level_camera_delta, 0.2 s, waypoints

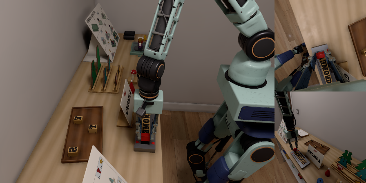R 50 613 609, 0 100 1, -100 0 7, 33. Base. Camera 1489, 2 57 82, 100 -3 0

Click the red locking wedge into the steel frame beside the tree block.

R500508501500500500467 B500500500
